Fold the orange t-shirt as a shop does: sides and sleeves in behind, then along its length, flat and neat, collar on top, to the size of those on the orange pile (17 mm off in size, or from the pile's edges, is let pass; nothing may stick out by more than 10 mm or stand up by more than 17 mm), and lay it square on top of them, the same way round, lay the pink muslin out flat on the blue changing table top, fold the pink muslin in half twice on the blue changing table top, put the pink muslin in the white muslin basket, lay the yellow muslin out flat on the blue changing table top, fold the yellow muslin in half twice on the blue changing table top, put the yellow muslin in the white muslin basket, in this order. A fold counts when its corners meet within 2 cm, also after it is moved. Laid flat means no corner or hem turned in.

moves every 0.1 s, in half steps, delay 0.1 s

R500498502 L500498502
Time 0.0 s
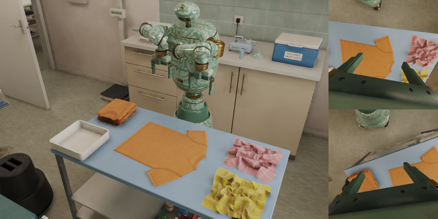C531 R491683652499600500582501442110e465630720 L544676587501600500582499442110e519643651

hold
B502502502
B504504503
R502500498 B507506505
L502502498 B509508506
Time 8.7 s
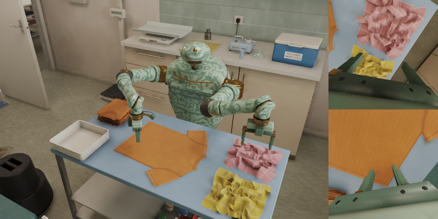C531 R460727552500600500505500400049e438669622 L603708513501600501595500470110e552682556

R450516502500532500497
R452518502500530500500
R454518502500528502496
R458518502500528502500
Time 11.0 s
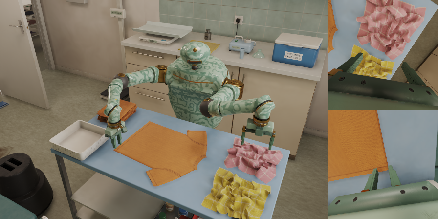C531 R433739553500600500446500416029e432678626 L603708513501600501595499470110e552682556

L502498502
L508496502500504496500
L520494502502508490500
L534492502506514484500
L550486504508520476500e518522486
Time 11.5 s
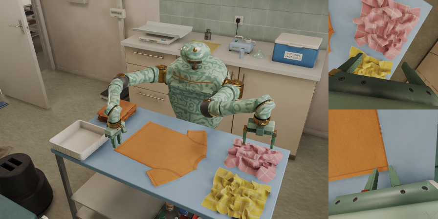C531 R433739553500600500446500416029e432678626 L606707514506600502594495466110e552682555

L562480508512524468500e520532484
L572472510518530462500e524536482
L580462512526536456500e530538482
L584450514534538450500e534544482
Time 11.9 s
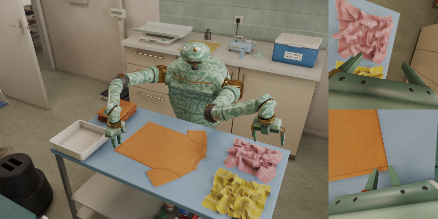C531 R433739553500600500446500416029e432679626 L620702515530595509582479446110e557687552

L584434516544540444500e538550482
L578420516556542440500e544556482
L566404512572540436500e550560484
L546390508586534434500e556564488
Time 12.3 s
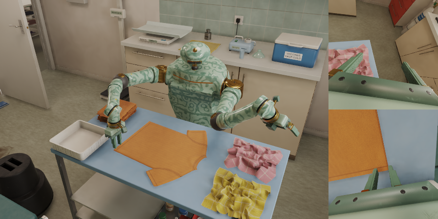C531 R433739553500600500446500416029e432678626 L638684518575561527547481414110e567700547

L520380498600524432500e562566492
L488374486612512430500e570570498
L452378470624498426500e576572502
L414394452632480422500e582572508
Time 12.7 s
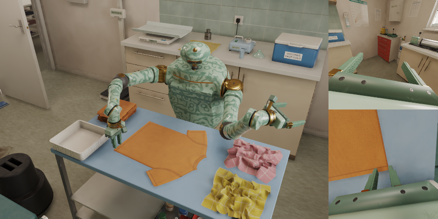C531 R433739553500600500446500416029e432678626 L637662516592500539538526411110e577710546

L380422436630456418500e590566514
L354454426620434412500e602556518
L330486424602416400500e612542520
L308514436572412392500e608520520
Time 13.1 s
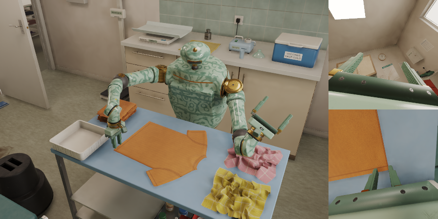C531 R433739553500600500446500416029e432679626 L605648500541412525591538487110e601725550

L284532462536430390500e582496510
L252548492508458390500e546478498
L234560526488488396500e502466484
L228572556478508402500e468458476
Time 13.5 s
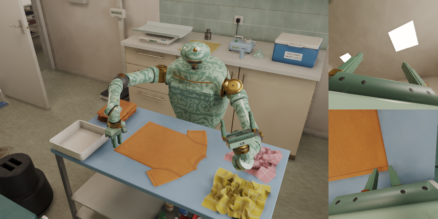C531 R433739553500600500446500416029e432678626 L563656496469406516594473523110e611724551

L236582582472520406500e450450472
L262596596468522408500e442444472
L292612594462518410500e440438478
L330624584456512412500e444434482
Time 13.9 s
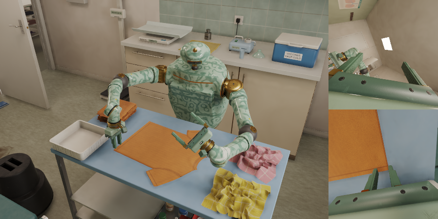C531 R433739553500600500446500416029e432679626 L510676512422450538561425525110e602715545

L368630568452506416500e448432486
L402630544450500420500e452430490
L434624520446498426500e456432496
L462612494444494432500e460432498
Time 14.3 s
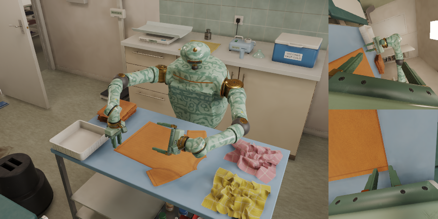C531 R433739553500600500446500416029e432678626 L485704523413515547513416552110e590701543

L484596472444490440500e466434500
L500576456446490448500e472438506
L514556444448490454500
L522538436450490460500
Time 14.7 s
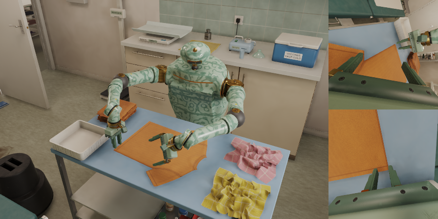C531 R433739553500600500446500416029e432678626 L482724516427564525479444580110e582689543

L526522436454490466500
L528510438458490470500
L526500442464492476500
L524492448468492480500
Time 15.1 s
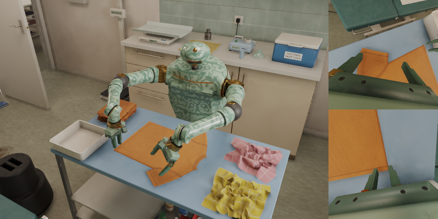C531 R433739553500600500446500416029e432678626 L488728502445583497464479591110e578679544

L520490460474494484500
L516490474482496488500
L510492484490498494500
hold
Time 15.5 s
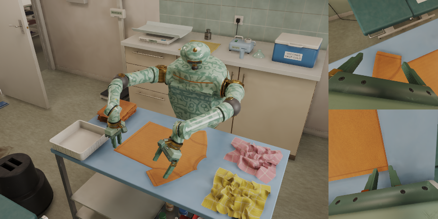C531 R433739553500600500446500416029e432678626 L492726494454587481459499591110e576675546

L500498500498500500500
L500498502
hold
hold
hold
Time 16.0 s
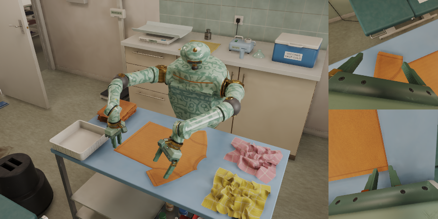C531 R433739553500600500446500416029e432678626 L492726493454587479459500591110e577674546

hold
hold
L502498502
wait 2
R500506506 L492526498500500500461
R500512512500502500500 L482556496500500500460
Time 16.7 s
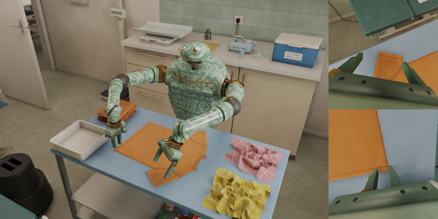C531 R433739553500600500446500416029e432678626 L492727493454586479459500591110e577674546

R498516514 L476572494500500500460
R498514512 L480564494500498500460
R500508508 L488540498500498500467
R502502504 L496514500
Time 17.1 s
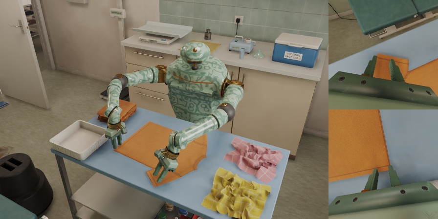C531 R432742555500600500445500416029e430680628 L487741492455587480459500591032e571682546

hold
hold
hold
R500502502 L500500500
R500504502 L498502500
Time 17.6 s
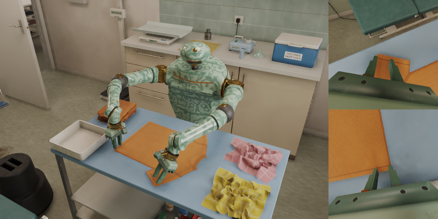C531 R432742555500600500446500416029e430680628 L487741492455587479458500591032e570684546

R500504502 L498504500
R502504500 L498504500
R502504500 L498504500
R502506500 L498504500
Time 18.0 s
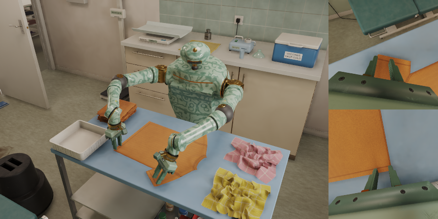C531 R432744556500600500446500416029e430681628 L487742492455587479458500591032e569685546

R500506502 L498502500
R500506502 L498502500
R500504502 L498502500
R502504502 L498504500
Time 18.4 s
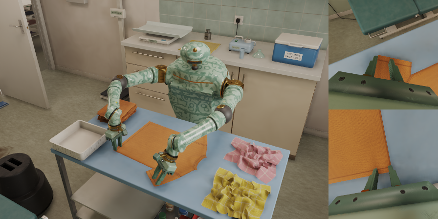C531 R432745556500600500446500416029e429682628 L486743491455587479459500591032e568686547

R502506500 L498504500
R500506500 L498504500
R500508502 L498504500
L496506500
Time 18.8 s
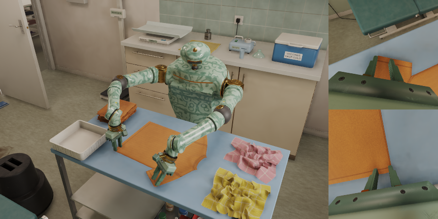C531 R432746556500600500446500416029e430682628 L485744491455587479459500591032e567687547

R500506502 L496504500
L496504500
hold
hold
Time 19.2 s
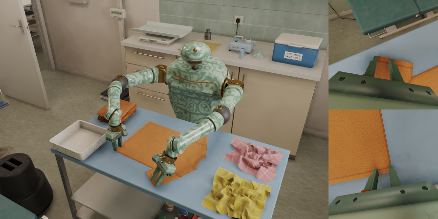C531 R432746556500600500446500416029e430682628 L485745491455587479458500591032e566687548

R500506500502500500496 L498504500500500500495
hold
R500506500500500500500
hold
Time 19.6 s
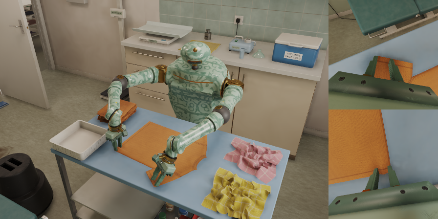C531 R432746556500600501446500416025e430682627 L485745491454587479458500591032e566687548

hold
L498506500
R500506500500500500496 L500506500500500500496
hold
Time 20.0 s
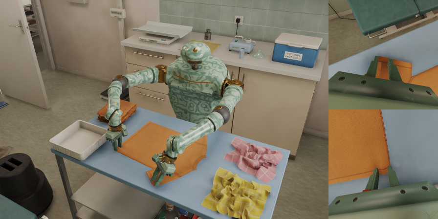C531 R432746556500600500446500416025e430682627 L485745491454587479458500591028e565688548

hold
hold
R498506500500500500496 L498506498500500498496
hold
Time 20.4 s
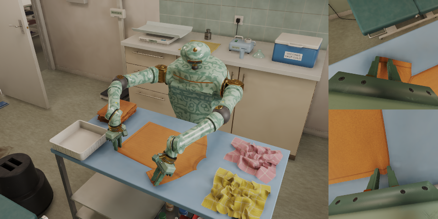C531 R433746556500600500446500416018e430682627 L485745491454586479458500591020e566687547

R498506500500500500496 L500506500500500500496
hold
R500506500500500500496 L500506498500500500495
hold
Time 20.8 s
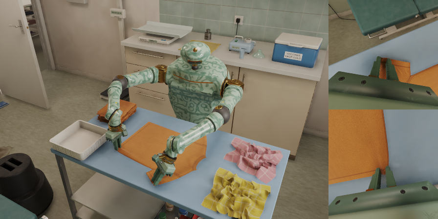C531 R433746556500600501446500416011e430682627 L485745491454586479458500591012e566688548

R500506500500500500497 L500506500500500498497
hold
R498506500500500500497 L500508498500500498497
hold
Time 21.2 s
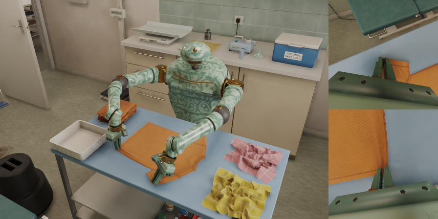C531 R433746556500600500446500416002e430682627 L485745491455587479459500591004e565688548

L502506498500500500500
hold
hold
L500508498
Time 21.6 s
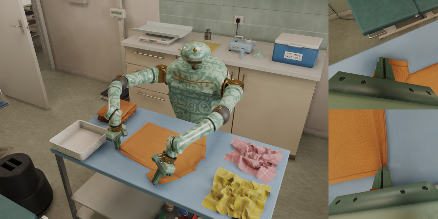C531 R433746556500600500446500416002e430682627 L485745491454586479459500591004e565688548

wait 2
R500508500 L502506498
hold
L500508498
R498506500
hold
L500506498
hold
R500508500
hold
R498506500
hold
L500508498
hold
R500508500 L502506498
hold
L500508498
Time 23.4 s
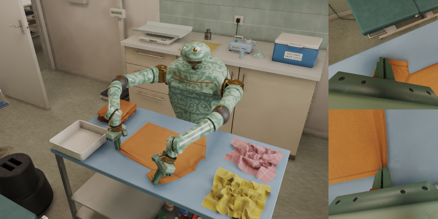C531 R433746556500600500446500416002e430682627 L485745491454586479459500591004e565688548

hold
R498506500
hold
L500506498
R500508500
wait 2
R498506500
hold
L500508498
R500508500
L502506498
hold
L500508498
R498506500
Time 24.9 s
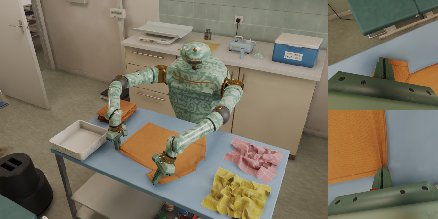C531 R433746556500600500446500416002e430682627 L485745491454586479459500591004e565688548

hold
hold
R500508500
L502506498
hold
L500508498
R498506500
hold
hold
R500508500
L502506498
hold
L500508498
R498506500
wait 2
R500508500
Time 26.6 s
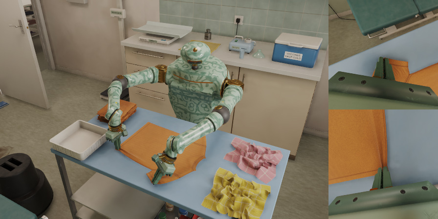C531 R433746556500600500446500416002e430682627 L485745491454586479459500591004e565688548

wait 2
R500504500 L502492500496510496500
R500500502 L502478502494518496500
R500498502498500500500 L504466504492522496500
R502494504 L506462508490522496500
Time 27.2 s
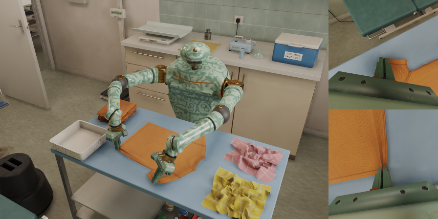C531 R432746556500600500446500416002e430682628 L485742491454587481467503594004e566686548

R502492504496500502500 L508462512490522496500
R502490504496500502500 L510464514492522496500
R502490506496500502500 L512466516492522496500
R504490506496500502500 L512468520490522498500
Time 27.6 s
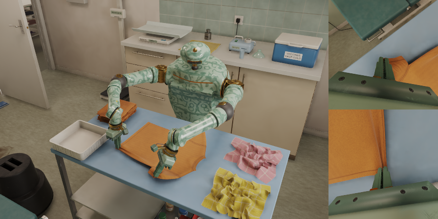C531 R433744556499600497446497416002e428681630 L487734494454587483485511598004e570680546

R506490508496500502500 L514470522490522498500
R506492508494500504500 L516470524492522496500
R504492508494500504500 L518470528492522496500
R504492508494500504500 L520472530492522498500
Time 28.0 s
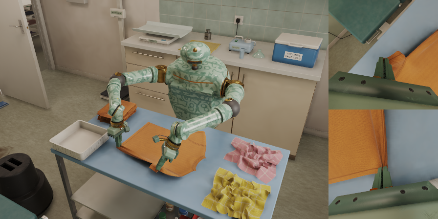C531 R434743558496600494446493416002e426680632 L489728498453587484499518598004e576676545

R506492508494500504500 L522474530492522498500
R506492510494500504500 L522476532492522496500
R506492510494500504500 L522478536490522496500
R506492510492500504500 L522480538490522498500
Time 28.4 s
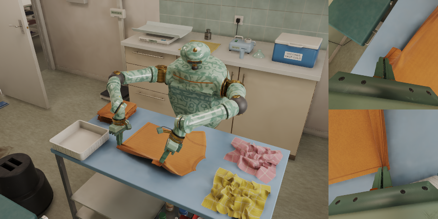C531 R435741559494599490446488417002e424679636 L494723505453587486515524596004e584671545

R508494512492500506500 L524482538492522498500
R508494512492500506500 L526484538492522496500
R508496510492500504500 L526488540492522496500
R506496512492500504500 L526490540492522498500
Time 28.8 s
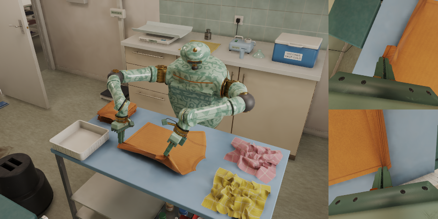C531 R436740561490598484447481418002e422678640 L499719513452587487531530590004e592668545

R506496512492500506500 L526492540492522498500
R508494512492500506500 L526492540490522498500
R508496512492500504500 L526496540490522498500
R506496512492500504500 L528500542492522498500
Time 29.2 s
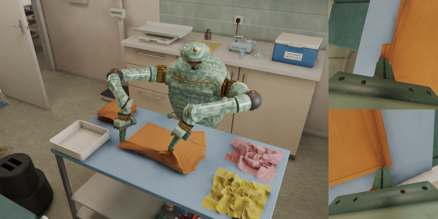C531 R438739564486597478448474419002e420678643 L504718521451587489545536582004e600666546

R506498510494500506500 L528502540492522496500e530490506
R508498510492500506500e500496502 L526504540492522496500e528490506
R508500512492500506500e494502512 L526506540492522498500
R506502512492500504500 L524510536492520498500
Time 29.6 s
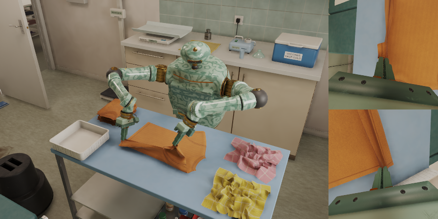C531 R439739566482594472449466421002e418678647 L510719531451587492560540569004e608664547

R504498506 L514504522494514498500
hold
hold
hold
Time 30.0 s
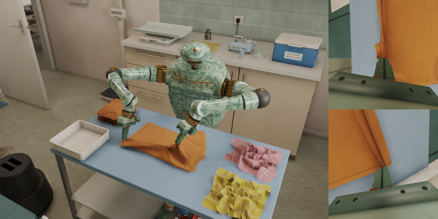C531 R440739567481593470449464422002e418678648 L512720534451587492564542564004e610664547

L500498502
hold
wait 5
R506496510498500504500 L512502518496508502500
R512494518494500506500 L520504534492518502500
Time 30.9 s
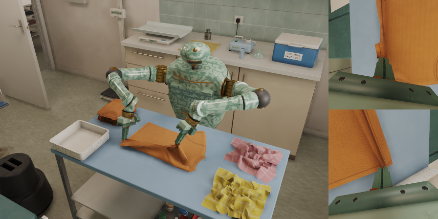C531 R440739567481593470449464421002e418678648 L512720534451587492564542564004e611664548

R516494522492502506500 L524508538490522500500
R514496522492502504500 L522516536490522498500
R512500520494500504500 L520522532490522498500
R512502518494500504500 L520522530490522498500
